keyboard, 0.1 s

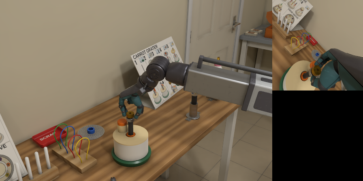R -31 566 959, 1 100 0, -84 1 54, 33, tips 14 23 121, 23 71 123, 6 71 123, -8 29 70, -17 31 61. Base. Camera 1635, -1 44 90, 100 2 0

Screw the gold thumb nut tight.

> q13
